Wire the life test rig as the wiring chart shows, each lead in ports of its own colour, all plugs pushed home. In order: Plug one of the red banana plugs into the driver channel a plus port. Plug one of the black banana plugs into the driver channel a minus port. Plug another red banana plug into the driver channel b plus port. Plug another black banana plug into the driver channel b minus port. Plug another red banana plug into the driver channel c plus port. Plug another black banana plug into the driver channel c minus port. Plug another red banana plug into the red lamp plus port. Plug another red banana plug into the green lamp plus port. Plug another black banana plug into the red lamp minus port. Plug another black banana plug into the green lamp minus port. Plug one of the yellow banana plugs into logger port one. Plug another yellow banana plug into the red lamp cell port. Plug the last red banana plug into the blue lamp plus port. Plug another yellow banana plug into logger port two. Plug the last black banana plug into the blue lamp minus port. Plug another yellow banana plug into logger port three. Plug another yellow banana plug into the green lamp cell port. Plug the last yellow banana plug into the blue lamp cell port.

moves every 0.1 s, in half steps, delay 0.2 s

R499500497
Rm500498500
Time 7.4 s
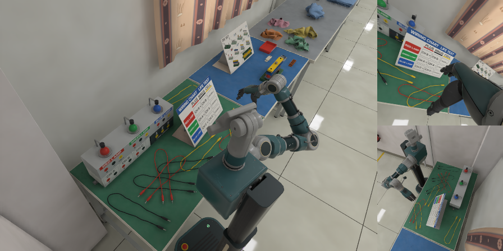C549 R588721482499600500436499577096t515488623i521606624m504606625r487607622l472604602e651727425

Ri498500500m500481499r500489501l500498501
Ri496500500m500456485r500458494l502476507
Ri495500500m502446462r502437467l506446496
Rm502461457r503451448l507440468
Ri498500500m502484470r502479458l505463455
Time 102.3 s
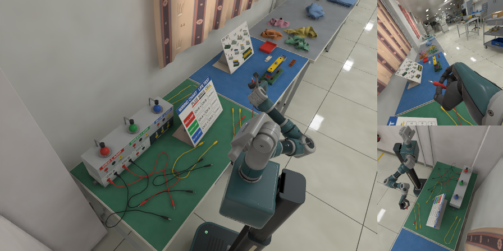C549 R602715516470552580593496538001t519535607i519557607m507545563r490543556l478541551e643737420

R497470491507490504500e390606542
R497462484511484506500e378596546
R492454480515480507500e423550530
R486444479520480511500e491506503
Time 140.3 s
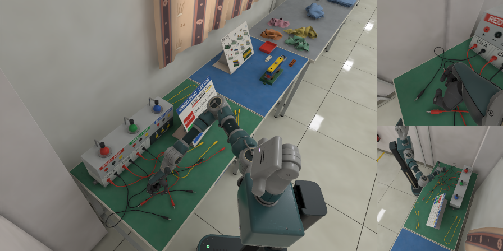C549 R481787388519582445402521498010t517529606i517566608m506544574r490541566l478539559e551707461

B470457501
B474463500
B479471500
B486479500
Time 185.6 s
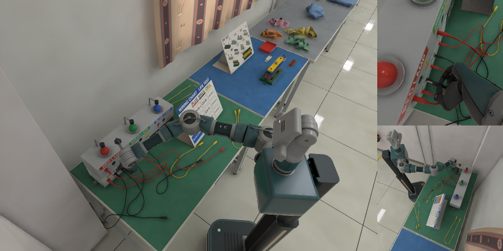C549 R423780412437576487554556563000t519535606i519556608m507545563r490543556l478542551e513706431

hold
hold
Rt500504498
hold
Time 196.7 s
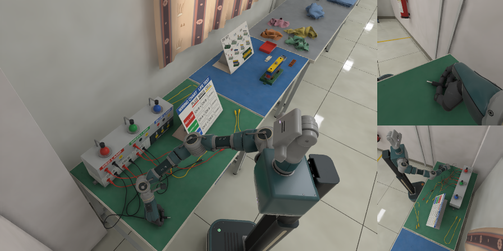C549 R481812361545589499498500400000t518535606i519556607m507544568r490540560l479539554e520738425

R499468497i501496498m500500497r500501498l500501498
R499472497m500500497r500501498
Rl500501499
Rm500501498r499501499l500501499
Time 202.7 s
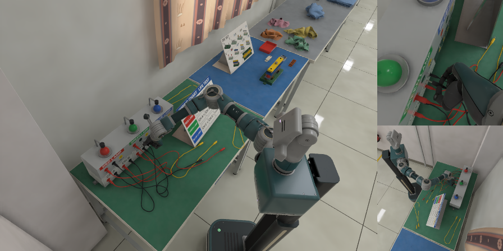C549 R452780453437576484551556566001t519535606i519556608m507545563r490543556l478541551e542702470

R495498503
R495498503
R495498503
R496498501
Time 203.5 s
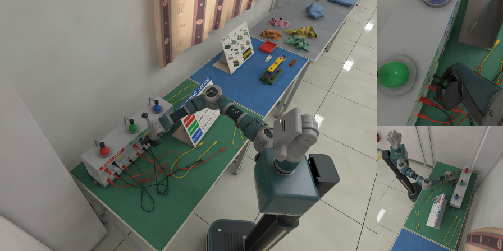C549 R450780455437576484550556566001t519535606i519556608m507545563r490543556l478541551e541702469

Rt501508497i502493496
R495498503t501513493i502488492m500500501r500500501l500500501
R491498508t502518489i504483488
R486496510t502520488i502480486
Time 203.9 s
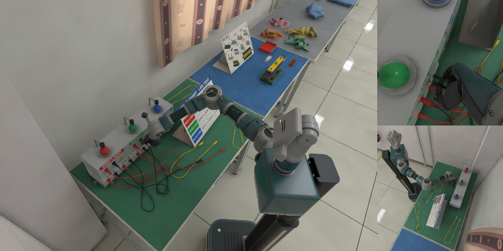C549 R450780455436576484550556566000t519535606i520556607m507545563r490543556l478541551e541702469

R489494509t503520488i502480485r500501499l501500499
R491496508t504521488i504480486m500500499
R489496509
R486496510
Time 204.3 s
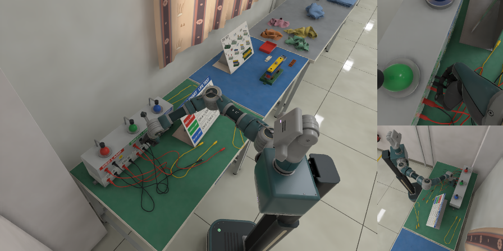C549 R448780456437576484550556566000t517536606i519556608m507545563r490543556l478541551e540703469

R485496514
hold
R488496511
hold
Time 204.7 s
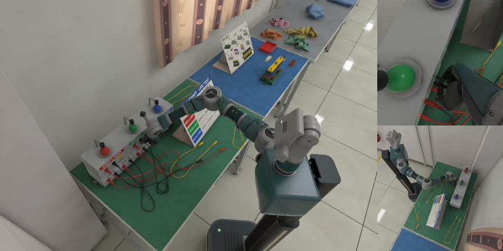C549 R448780457437576483550556566000t515536605i519556608m507545563r490543556l478541551e539703468

hold
R492496506
R492494506
R489494509
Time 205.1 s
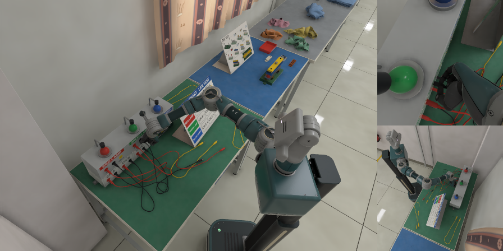C549 R447780457437576484550556566000t515536605i519556608m507545563r490543556l478541551e539703468

R486494510
hold
hold
R495498503t504515491i504484490
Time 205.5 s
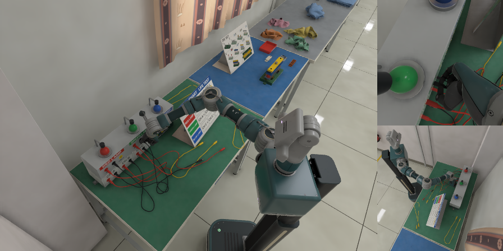C549 R447780457437576484551556566000t515537605i518557608m507545563r490543556l478541551e539703468

R501500496t501505497i501494497
R504500495t500499500i500501500
R506496496
R516480497
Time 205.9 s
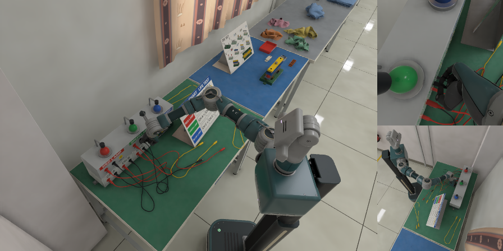C549 R447780457436575484550556565000t515535605i519556608m507545563r490543556l478541551e539703468

R535466497502504501500t500499500i500501500
R569464495504512501500t500495500i499505500m500500501
R596476489503522503500t501494502i499507500m500499505r500500503l501498503e557484539
R609494493504526506500t501496501m500498507r500498506l500498505e561492539
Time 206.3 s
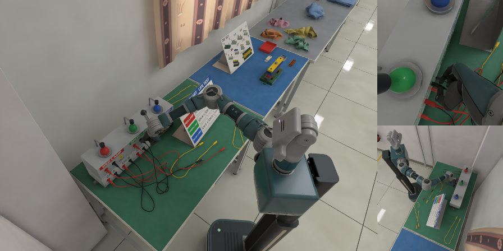C549 R451776457436575486551556565002t515534605i518558608m507545563r490543556l478541551e545700473

R610508498504528508500t502498500m500499507r500496505l500499504e562502537
R609520506504528508500m500500506r500498505l500500502e565508534
R606522511502526507500r500499505l500500502
R604524515502524507500m500500503r500501503
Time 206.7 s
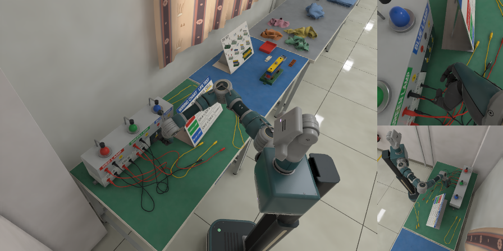C549 R473775457431572500560557556010t517529606i517565608m507543571r490540562l478540555e558700480

R605526519504524508500r500500502l500500502
R604526523504524508500
R603524527504524508500l500500502
R599524532504522508500
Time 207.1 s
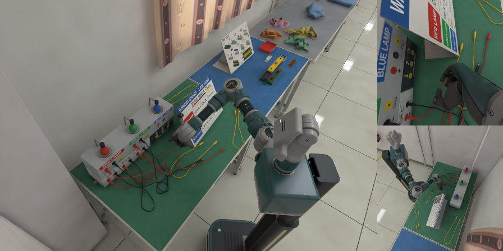C549 R495781462428568514566559547010t517529606i517565608m507543574r490540566l478539558e573702485

R598526536503520505500l501500501
R597524538503520505500
R596522542503518503500
R593522545503518503500
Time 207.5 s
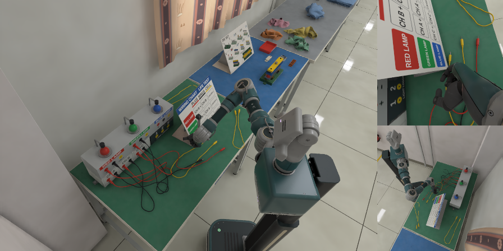C549 R515786469428564527569561538010t517529606i517565608m507543574r490540566l479539559e590703487

R591522549504516501500
R588520552504516499500e582486489
R587518556505514497500e575482489
R586516559503514497500
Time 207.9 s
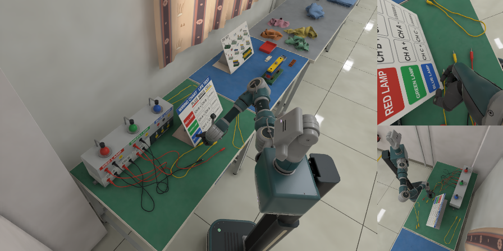C549 R534791480431562537572562531010t517529606i517565608m507543574r490540566l479540559e606701486

R585516561504512495500
R580516564503512490500
R577514567504512489500
R574510570502510486500
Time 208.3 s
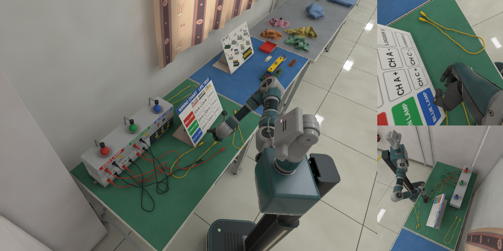C549 R553794493437563545577559525010t517529606i517565608m507543574r490540566l479540559e619696483

R575510573501508484500e534482486
R570508577500508481500e525488489
R567508579500508479500
R564508582498508474500
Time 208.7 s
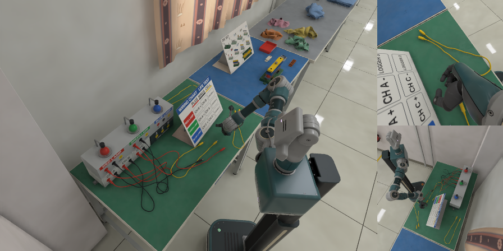C549 R571797510449570550585549520010t517529606i517565608m507543574r490540566l479540559e626692480

R561506583497508472500
R555506583495510469500
R551506582494510467500e463514515
R544506577493510464500
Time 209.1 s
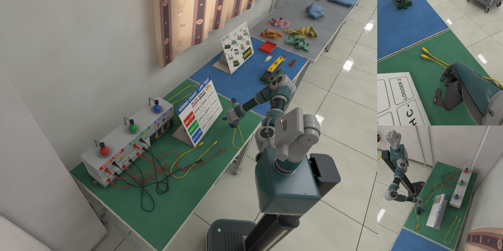C549 R583799526463578551593535514010t517529606i517565608m507543574r490540566l479540559e624690481

R538506571491510463500
R528508555491510470500
R521508540493510475500
R515508526497510482500
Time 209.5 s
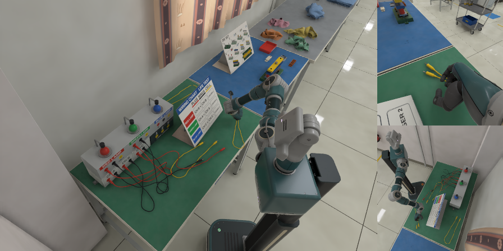C549 R593801542487587547599511506010t517529606i517565608m507543574r490540566l479540559e614695485

R508508515499508489500
R504504506500504494500
hold
hold
